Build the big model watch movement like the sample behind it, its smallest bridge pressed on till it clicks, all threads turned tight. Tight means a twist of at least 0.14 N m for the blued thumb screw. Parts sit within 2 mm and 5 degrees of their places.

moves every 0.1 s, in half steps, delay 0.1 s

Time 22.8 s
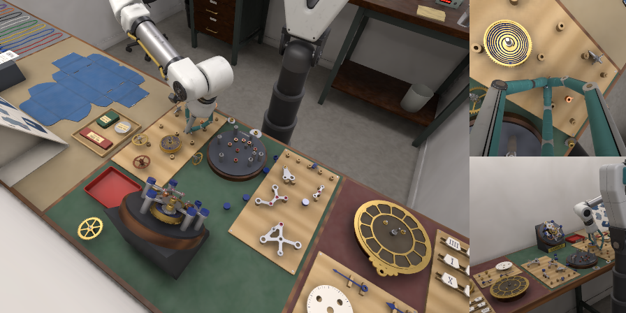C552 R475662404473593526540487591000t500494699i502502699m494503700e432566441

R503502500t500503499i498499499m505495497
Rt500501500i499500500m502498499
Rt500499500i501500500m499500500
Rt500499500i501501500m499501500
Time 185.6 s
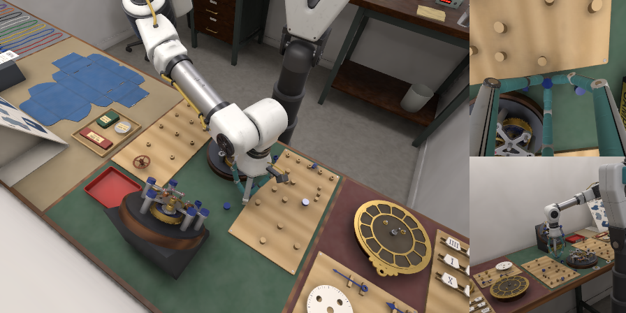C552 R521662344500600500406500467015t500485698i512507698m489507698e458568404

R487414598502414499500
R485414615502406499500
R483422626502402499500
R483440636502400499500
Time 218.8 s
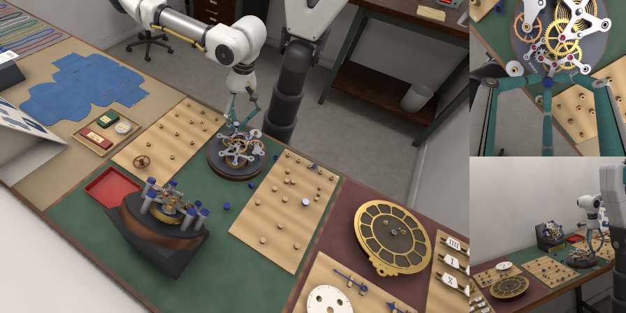C552 R513650403500600500400500502026t500481699i517510700m483509699e434569440

R504500502500348500500
R504500502500348500500
R503500500500346500500
R501500502500352500500t500502500i497498499m503499500
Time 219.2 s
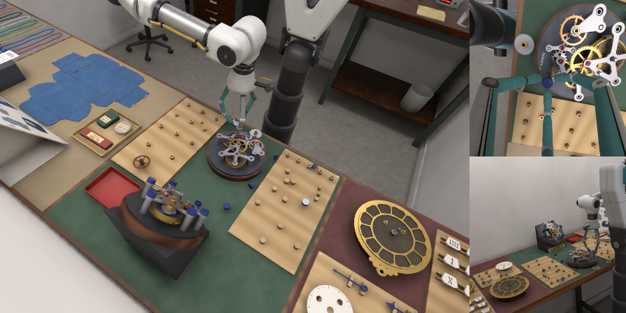C552 R513651403500600500431500428026t500481699i517510700m483509699e433563436

R503502500500382500500t500504500i495497499m504498500
R503500500500420500500t500504500i495497500m504498500
R503500500500456500500t500504500i496498500m504498500
Rt500499500i496498500m501500500
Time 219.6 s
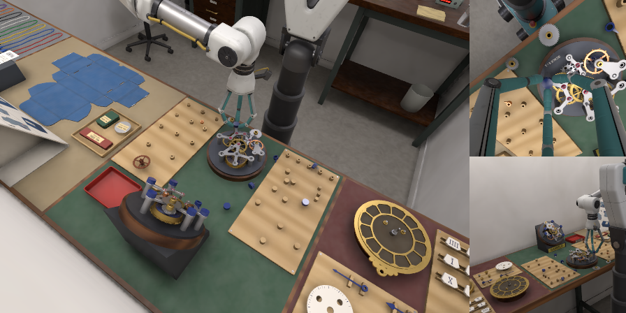C552 R513651402500600500491500400018t500484699i513507699m486508700e433558433

Rt500506498i492495497m509495497
Rt500514495i483490493m517490493
Ri483489492
Rm516491493
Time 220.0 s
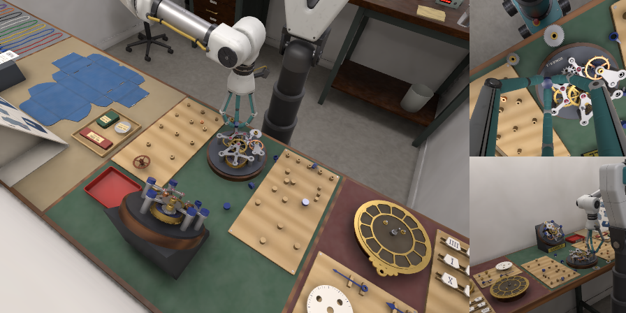C552 R513651403500600500500500400015t500486699i511507699m488507699e433557433

R503498500501506502500t500514495i482488491m518490492
R503498500501542502500t500515495i481487491m520489492
R503498500500582500500t500516494i480487490m520488491
R502498503500614500500i479488490e495526526
R504498502500630500500t500517494i478488490m520487491
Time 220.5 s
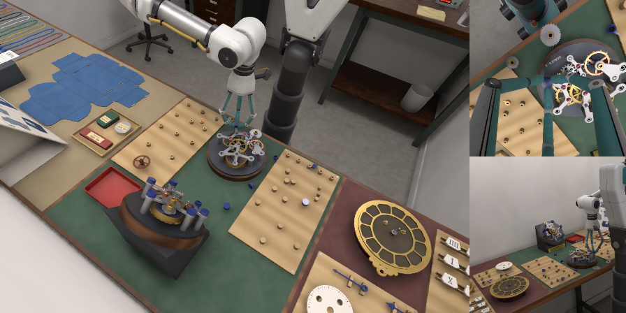C552 R513651402500600500484500401014t500486699i512506699m489507699e433559433

R504498502500636500500i477488489m521486490
R504498502500638500500t500517494i476487489m521485490
R504496502500640500500t500518493i475486488m523484489
R504496502500640500500t500520493i473485487m525483488
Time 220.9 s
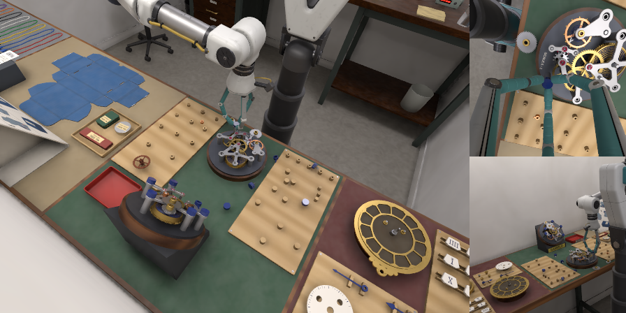C552 R513651403500600500423500436014t500486698i511506699m489508699e433564437

R504496502500640500500
R504498502500640500500
R504498502500640500500e503532528
R504498502500640500500
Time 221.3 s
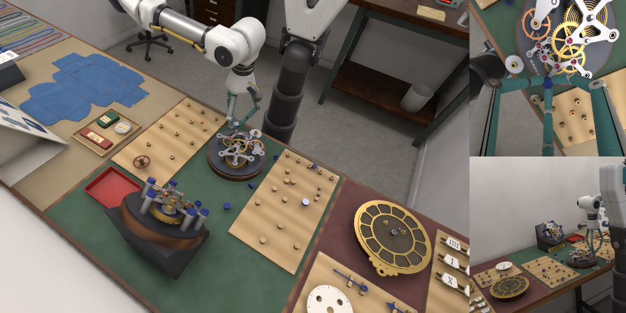C552 R513651403501600500400500506014t500486698i511506699m489508699e434571441

R504496502500640500500
R504496499500640500500m524482488
R504496499500638500500
R504496499500638500500
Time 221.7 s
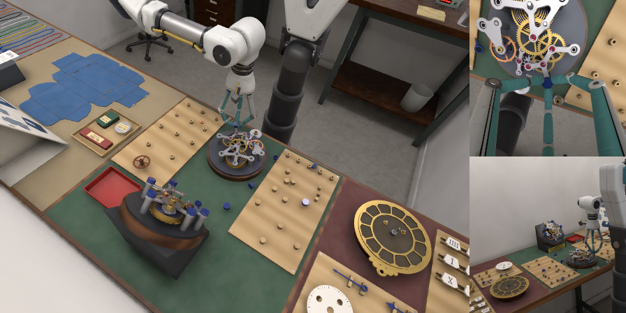C552 R513651403501600500431500572014t500486698i511506699m489508699e435576444

R504496499501640502500
R504496499501636502500
R504496499500618500500
R504496499498596501500e506520521
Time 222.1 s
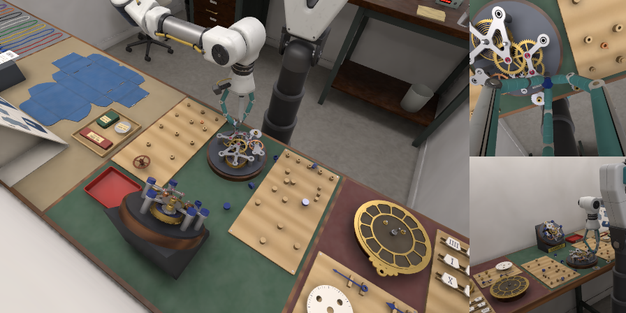C552 R513651403500600500498500600014t500487698i511506699m489507699e437583448

R504496499498578501500
R504496499498570501500
R504496499500566500500
R504496499500564500500t500519493i472486487m524481488
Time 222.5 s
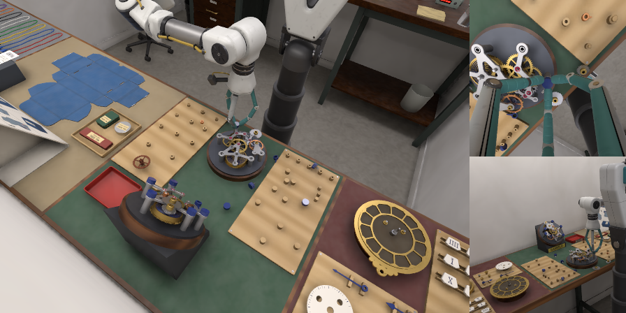C552 R513651403500600500545500589014t500486698i511506699m489507699e439586450

R504496499500564500500
R504496499500564500500
R504496499500564500500
R503496500500564500500
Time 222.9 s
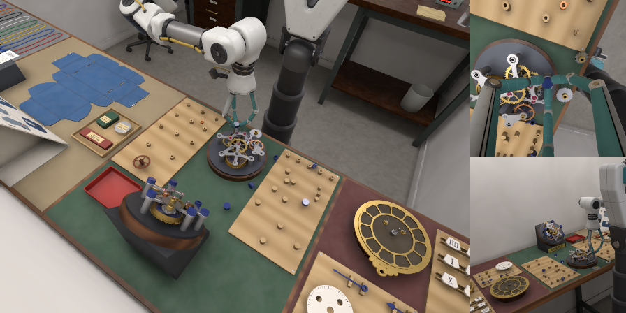C552 R513651403500600500573500568014t500486698i511506699m489507699e441590452

R503496500500564500500
R503496500500564500500
R503496500498564501500
R503496500498564501500
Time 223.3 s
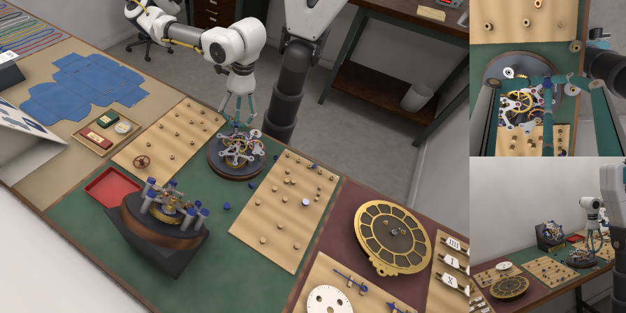C552 R513651403501600500592499539014t500486698i511506699m489507699e442593454

R502496499500564500500e507514512
R502496499500566500500i471487486m523480487
R502496499501566502500
R503496500501564502500t500515495i478491490m517484491
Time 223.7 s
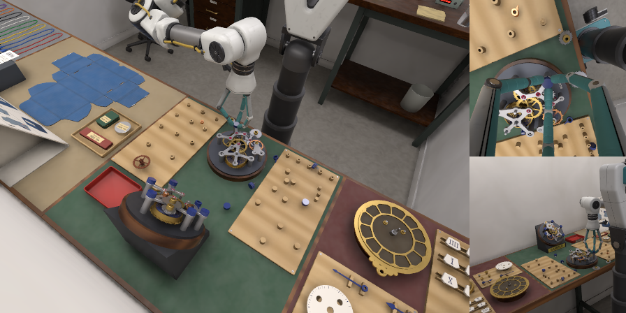C552 R513651403500600500600500506014t500486698i512505699m490508699e444596455

R503496500500554500500t500505499i492497498m506494498
R503496500500544500500t500499500i500501500m499500500
R503496500500528500500t500499500i500502500m498500500
Rt500498500i500502500m497499500
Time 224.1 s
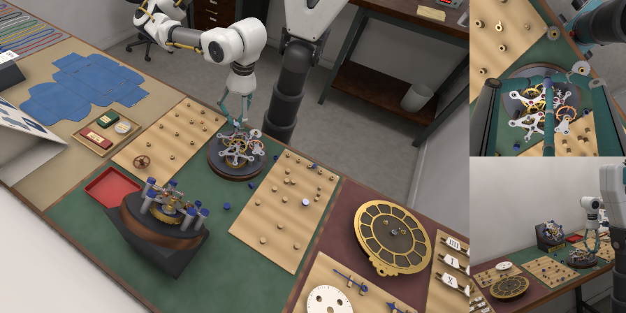C552 R513651403500600500597500475016t500485699i514505700m490510699e446599457

R503498500t500498500i500502500m498500500
Ri501501500m498501500
hold
Rt500501500
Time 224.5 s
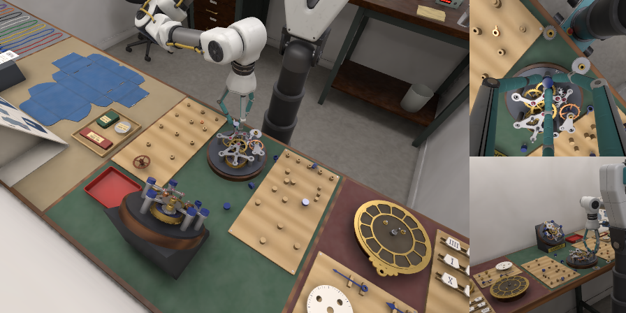C552 R513651403500600500595500469022t500482699i515507700m486510699e447600457

R504498502500494500500t500499500i501502500m498500500
R504498502498460501500m498500500
R504498502498420501500m498500500
R503496500498386501500
R503496500500372500500m499500500
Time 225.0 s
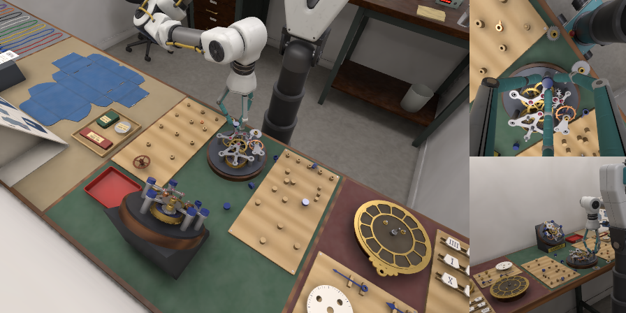C552 R513651403500600500599500484024t500481699i516509700m484510699e446599456

R503496500500366500500t500499500
R503496500500364500500
R501496502500364500500e470444480
R501496502500364500500
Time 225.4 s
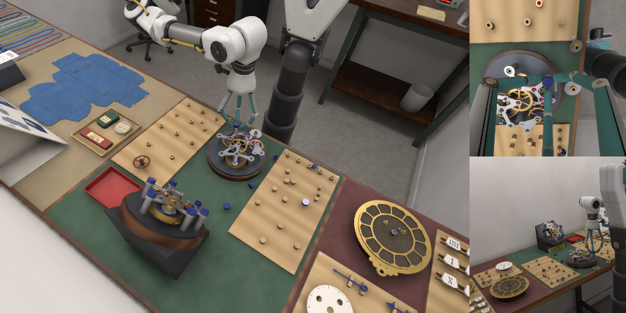C552 R513651403500600499585500552026t500481699i516509700m483510699e441592452

R501496502500364500500
R503498500500364500500
R503498500500364500500
R503498500500364500500
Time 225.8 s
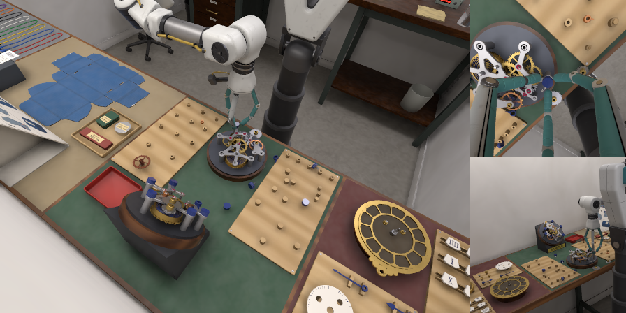C552 R513650403500600500529500596026t500480699i516509700m483510699e438584449

R503498500500362500500
R503498500500362500500
R503500500500362500500
R504500502500364500500
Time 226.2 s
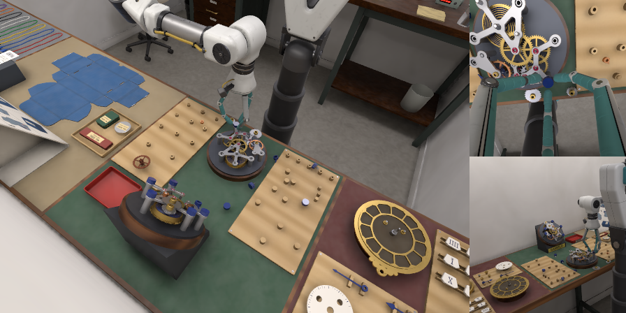C552 R513651403501600500457500590026t500480699i516509700m483510699e436578445

R503500500500364500500e487456483
R503500500500370500500t500502501i497498500m502498500
R503500500500394500500t500504501i495497500m504497500
R503502500500426500500t500504500
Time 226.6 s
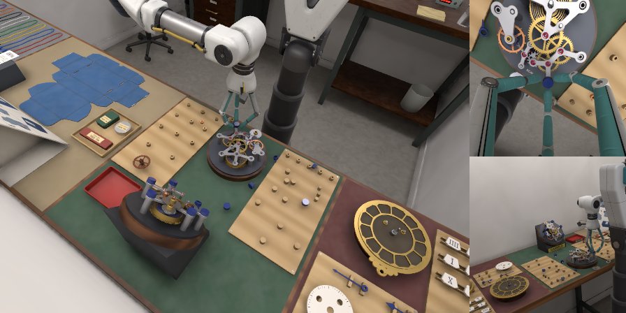C552 R513651403500600500408500538025t500481699i516509700m484510699e434572442

R503500500500458500500t500506500i495497500m504498500
Rt500506500i499500500m501500500
Rt500501499i497498498m502499499
Rt500507497i488492495m512494496
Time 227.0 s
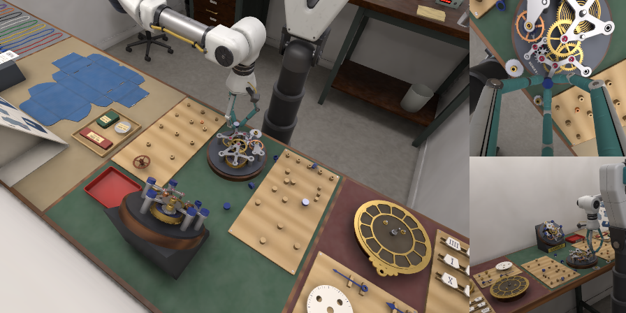C552 R513651403500600500400500506017t500486700i513508701m486508700e434570440

Rt500514493i479487490m521489491
Rt500519492i474485488m526486488
R504498502500504500500t500520492i473485487m526486488
R504498502500520500500i472484487m527486488
R502496503500538500500t500513496i480489492m520490492
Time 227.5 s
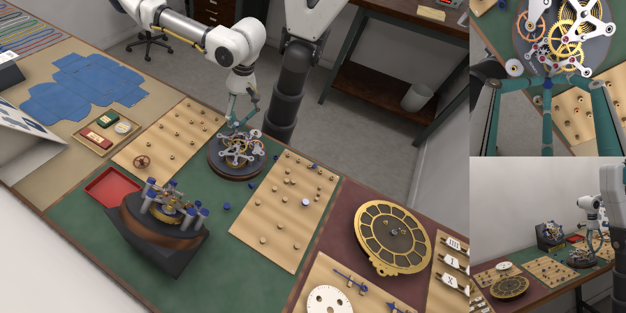C552 R513651403500600501400500506014t500487698i511507699m487506699e434570440

R502496503500554500500
R503498500498560501500i478490491m519489492
R503498500498564501500t500514495m518488492
R503498500500564500500i475492490m517486492
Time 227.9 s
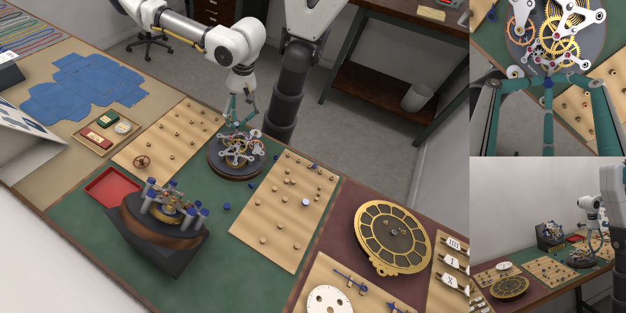C552 R513651403500600500404500529015t500487699i513504700m490509699e434572441

R503498500500564500500t500515495i474493490m517484491
R503498500500564500500t500516494i472493489m518481490
R503498500500566500500t500518494i469493488m519478489
R503498500500564500500t500520492i466493486m520476488
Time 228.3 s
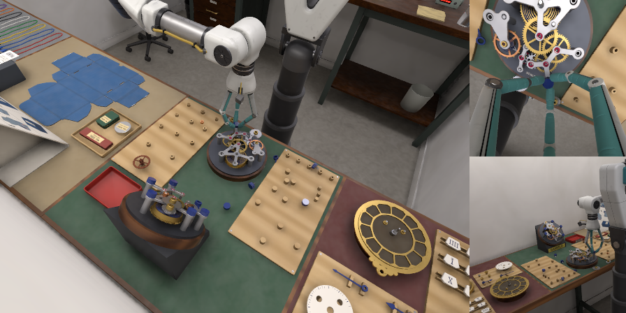C552 R513651403500600500420500560014t500487698i514503699m491511699e435575443

R504498502500552500500i467495486m520474487
R505496504500540500500i467498487m518472487
R505496504500528500500i467500487m517469487
R505496504500524500500
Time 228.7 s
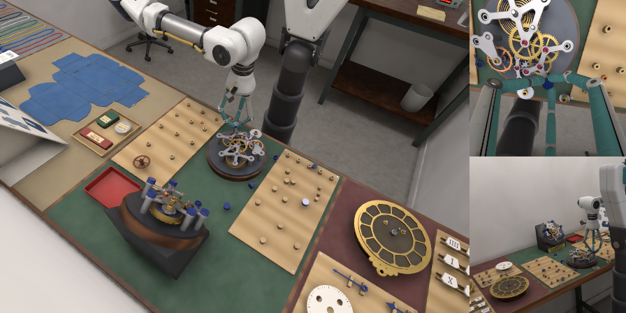C552 R513651402500600500441501581013t500488698i512500699m493513698e435578445

R505496504500522500500i467502488m516467487
R506496505500522500500t501519493i468504488m515465487e498498507
R508496504500522500500
R508496504500520500500t501520493i469506489
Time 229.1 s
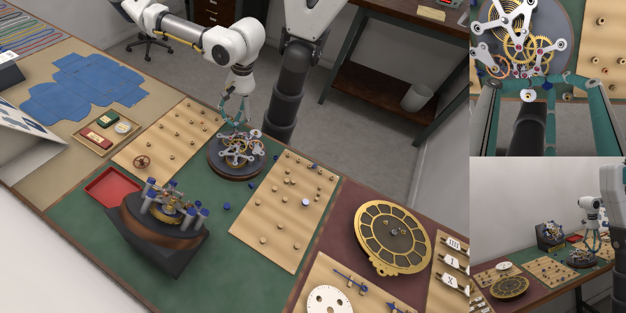C552 R513651402500600500452500588012t500488698i510499698m492513699e436579446

R508496504500520500500
R508496504500520500500
R509496506500522500500
R509496506502522499500
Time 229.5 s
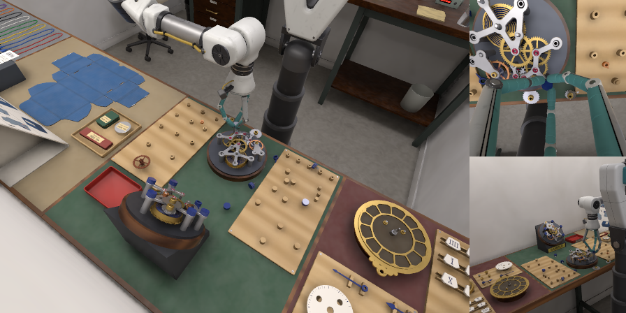C552 R512651402500600499462500593012t500488698i510499698m492513699e436579446

R509496506502522499500
R504498502500498500500
hold
hold
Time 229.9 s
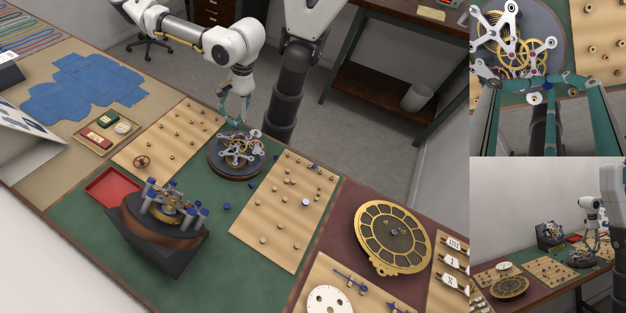C552 R513651402500600500472500596012t500488698i510499698m492513699e436580446

hold
hold
R504498502500516500500
R504498502500532500500
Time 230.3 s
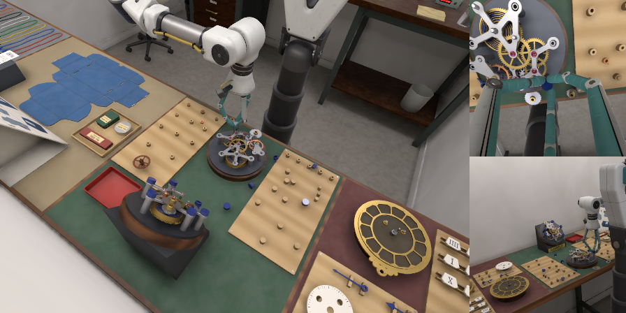C552 R512651402500600500468500595012t500488698i509499698m490513699e436579446

R504498502500532500500t501519493m517465486
hold
hold
hold
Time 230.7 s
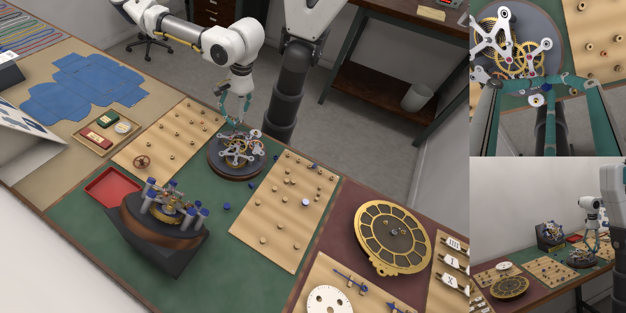C552 R512651402500600500481500598011t500489698i507498698m490513699e436581447

hold
hold
R508496501500516500500
R508496501500532500500t501518493i473509490
R508498501500532500500
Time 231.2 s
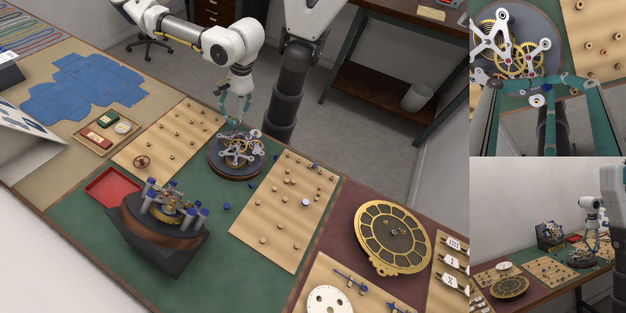C552 R512651402500600500484500599010t500489698i507498698m490513699e436581447

hold
hold
R511496501
hold
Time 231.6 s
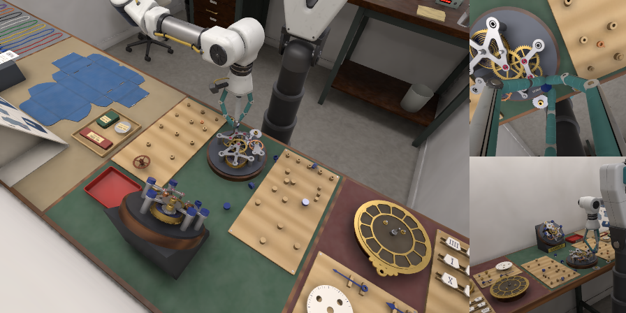C552 R511651402499600500498500600009t500490698i506498697m491514699e437582448

hold
R504498499500500500500t501517494i475508492
hold
hold
hold
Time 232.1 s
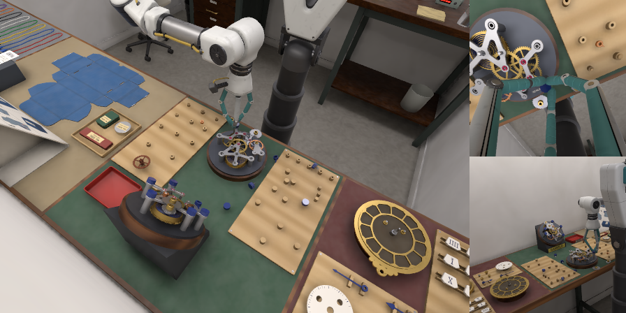C552 R511651403499600501499499600007t500490697i504500697m491513699e437582448

Rt501518494i476506492m518464486
hold
Rt501516494i479500492m515466486
R516496498t500515494i481485489m520481489
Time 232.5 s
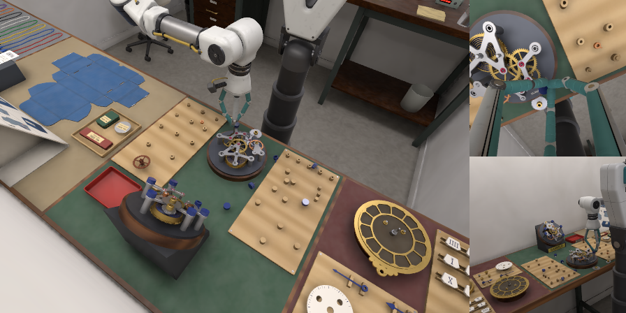C552 R510652403499600501499499600000t500495696i501504697m496509697e437582448

Rt500514494i483486489m519482489
Rt500505497i493492494m509488494
Rt500492501i508502501m492498500
Rt500485502i516509503m483503503
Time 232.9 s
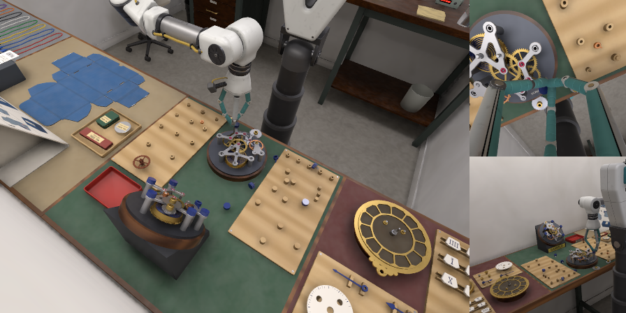C552 R510652403499600501500499600000t500494697i502501696m499509697e437582448

Rt500486503i516510504m481504504
Ri510508502m478505505
Rt500499501i503502501m474501506
Rm472500507
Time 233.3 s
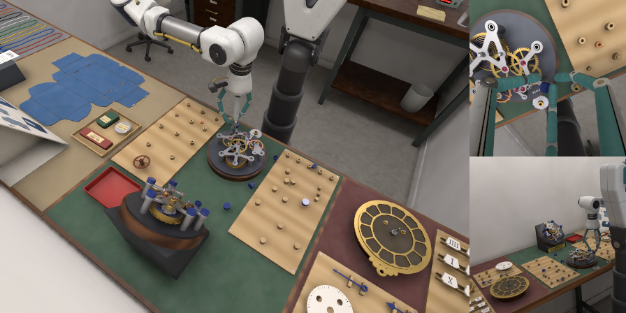C552 R511651402499600500499500600023t500478700i518510699m500512695e437582447

Ri499500500m487496502
Rm503498500
Rm509499499
Rt500501500m509499499
